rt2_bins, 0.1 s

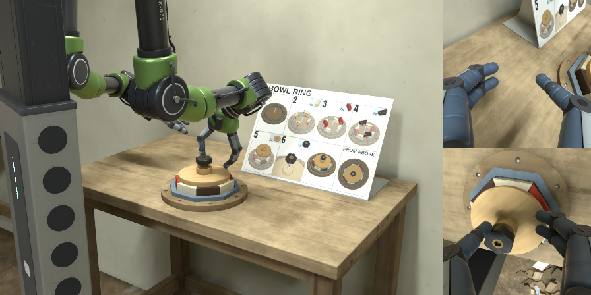R 362 -38 104, -10 15 -98, 53 -83 -18, 61, tips 0 -45 146, 12 33 146, -12 33 146. L 403 221 131, 71 -41 -57, -50 -87 0, 52, tips 0 35 145, 12 -34 147, -12 -34 146. Base. Camera -437 -1231 600, 54 79 -31, 83 -56 0

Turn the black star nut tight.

0 124 120 128 128 127 133 155 128 130 128 128 128 128 128 128 128 128 128 128 128 128 128 149 128 128 128 128 128 128 128 128 128 128 128 128
